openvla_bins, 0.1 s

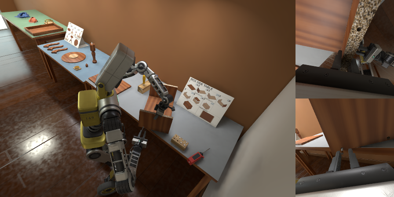R -38 272 1230, 23 -58 78, 97 24 -11, 23. L 61 142 1182, -36 66 66, -23 63 -74, 18. Base. Camera 1780, 9 -74 -66

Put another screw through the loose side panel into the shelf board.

142 129 118 109 122 136 53 128 128 128 128 128 128 0 128 128 128
